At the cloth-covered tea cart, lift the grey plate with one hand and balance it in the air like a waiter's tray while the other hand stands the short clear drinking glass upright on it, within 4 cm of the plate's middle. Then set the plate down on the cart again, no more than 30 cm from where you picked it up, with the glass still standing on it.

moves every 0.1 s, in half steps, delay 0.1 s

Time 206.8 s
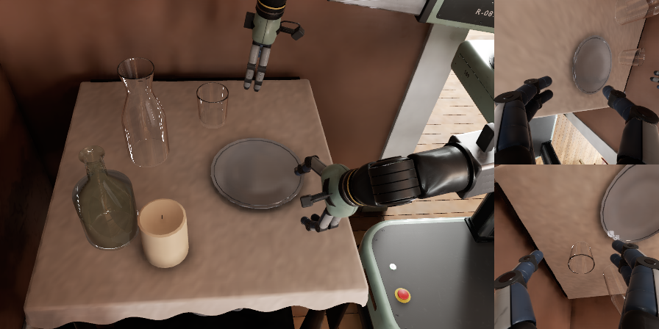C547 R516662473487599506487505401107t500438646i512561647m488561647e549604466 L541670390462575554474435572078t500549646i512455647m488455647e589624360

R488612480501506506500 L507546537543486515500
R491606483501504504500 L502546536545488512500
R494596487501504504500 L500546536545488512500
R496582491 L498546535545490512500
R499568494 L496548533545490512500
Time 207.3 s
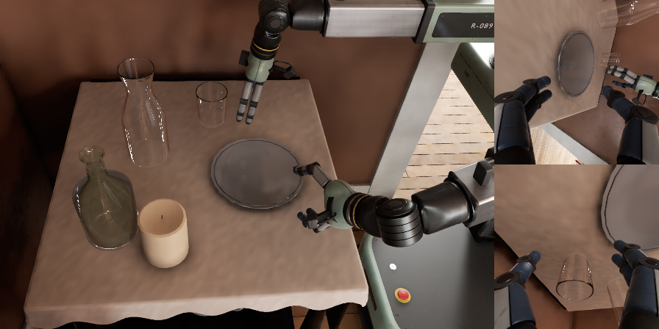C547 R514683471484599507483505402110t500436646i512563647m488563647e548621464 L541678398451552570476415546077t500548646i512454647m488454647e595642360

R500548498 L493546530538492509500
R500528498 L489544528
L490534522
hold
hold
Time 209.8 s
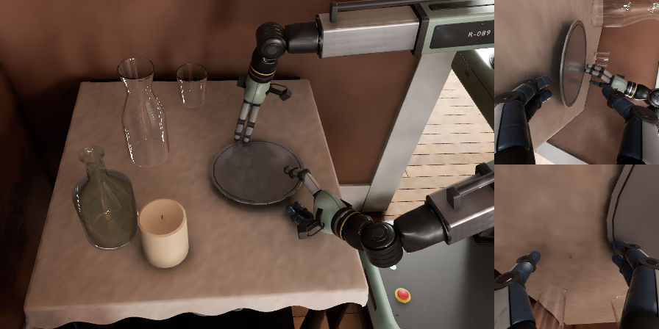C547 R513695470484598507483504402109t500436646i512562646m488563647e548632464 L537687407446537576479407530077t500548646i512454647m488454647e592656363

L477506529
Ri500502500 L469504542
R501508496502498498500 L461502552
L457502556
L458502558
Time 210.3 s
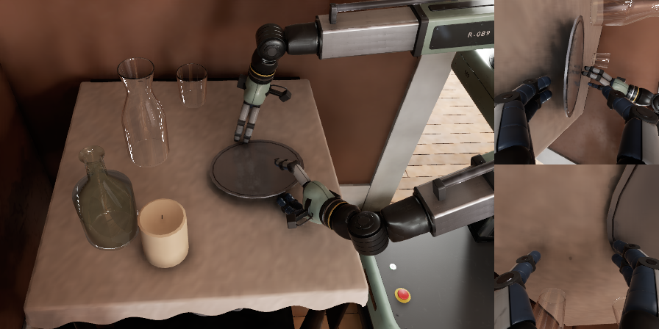C547 R513696470484599506483503402109t500436646i512562647m488563647e548632464 L531688415446537576479407530077t500548646i512454647m488454647e587657370

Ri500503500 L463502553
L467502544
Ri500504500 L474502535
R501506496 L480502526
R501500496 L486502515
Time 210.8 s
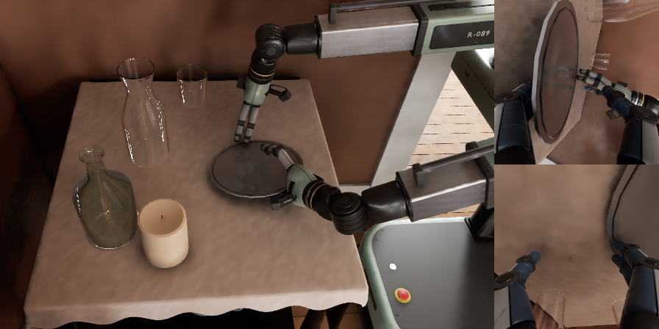C547 R513696470485599506483503402109t500436646i512562647m488563647e548632464 L525688424446537576479407530077t500548646i512454647m488454647e581657377

R501494496i500504500
R501486496
R499476496
R500464498i500499500
R500456498i500498500
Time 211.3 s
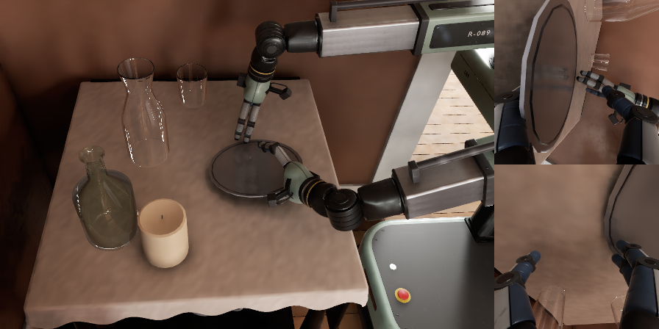C547 R513693470485599507483504401111t500436645i512566647m488563647e548630464 L524688425446537576479407530077t500548646i512454647m488453647e580657378

R500466498
R500480498
Ri500499500
hold
hold
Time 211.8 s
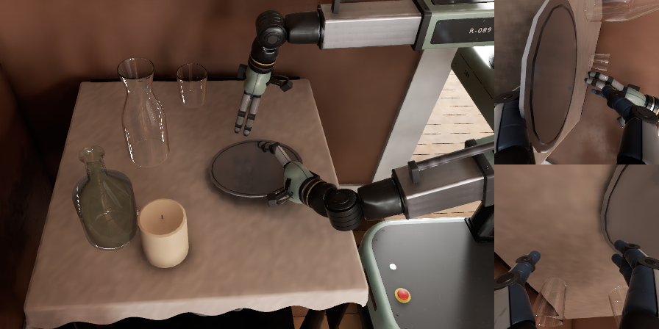C547 R513688470485599507483504401110t500435645i512563647m488563647e548626463 L524688425446537576479407530077t500548646i512454647m488453647e580657378

Lt500490500m500499500
Lt500483501
Lt500479499
Lt500475494
Lt500476492
Lt500477490m500503500
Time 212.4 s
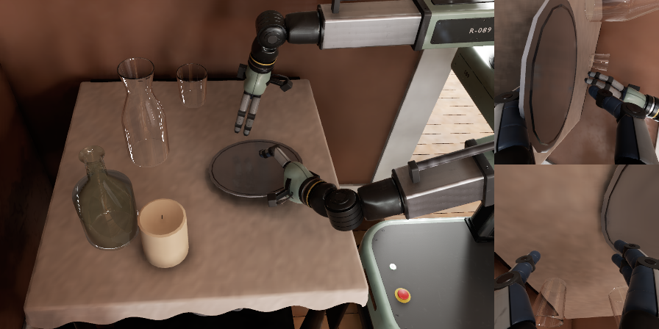C547 R513688470485599507483504401110t500435645i512563647m488563647e548626464 L524688425446537576479407530049t500518642i512454647m488452647e580657378

Lt500478488m500505500
Lt500480487m500506500
Lt500483488m500506500
Lt500486490m500504501
Lt500488491m500502501
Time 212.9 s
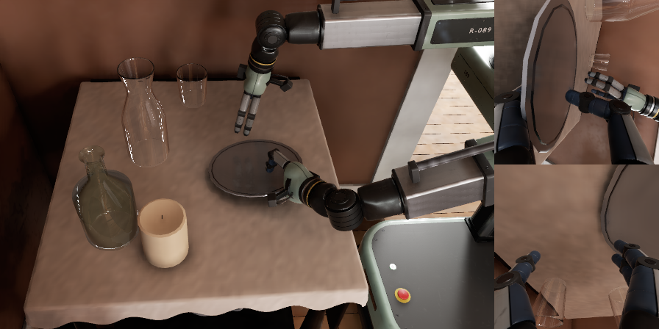C547 R513688470485599507483504401110t500435645i512563647m488563647e548626464 L524688425446537576479407530018t500490625i512454647m488456647e580657378

Lt500489492m500499501
Lt500489492m500497500
Lt500490489m500496499
Lt500493491m500496499
Lt500491489i500501500m500499499
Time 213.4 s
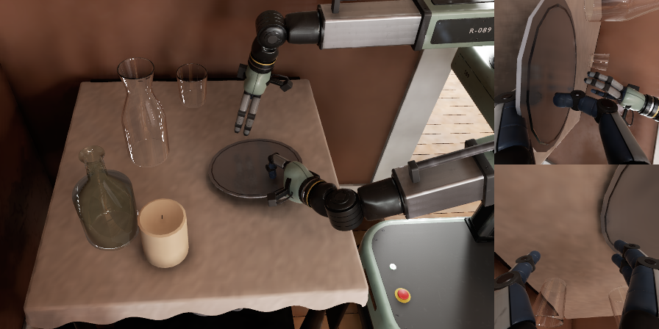C547 R513688470485599507483504401110t500435645i512563647m488563647e548626464 L524687425446536576479407529011t500480619i512453647m488451646e580657378

Lt500492490i500502500m500503499
Li500504500m500507500
L502506498i500505500m500510501
Li500506500m500510502
Li500507501
hold
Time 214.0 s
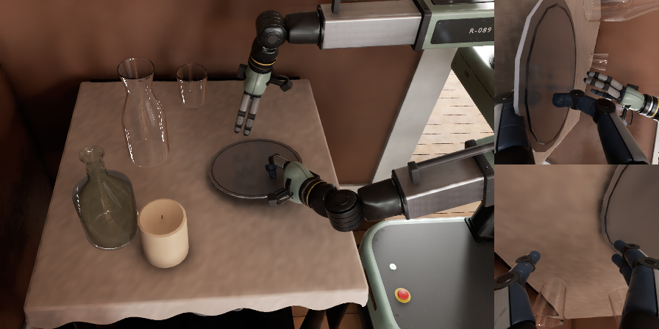C547 R513688470485599507483504401110t500435645i512563647m488563647e548626463 L524687425446535576480406529009t500480619i512454647m488453646e580658378

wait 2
R498478500503508506500
R491452506506514509500
R471426519509524517500
R449414534510530521500 L500502498
R422420553511534525500 L500494498500500500500
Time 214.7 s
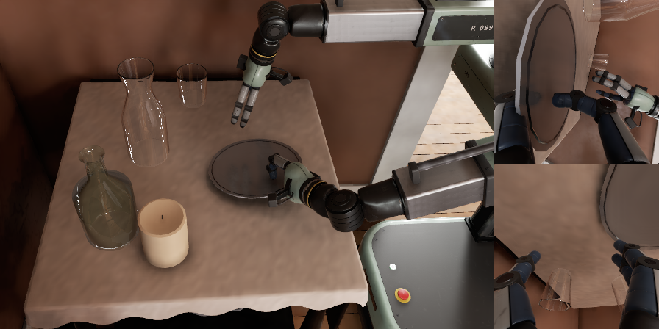C547 R509679473479597512473506404110t500435645i512563647m488563647e548619463 L524687425446535576480406529009t500479619i512454647m488453646e581658378

R404432564511536525500 L500480498504500501500
R391454574511538526500 L503462495509500506500
R386470577509538529500 L504448491516500509500
R389490575510536531500 L508440486521500515500
R401506569508534531500 L511442484523500516500i500506499m500506500
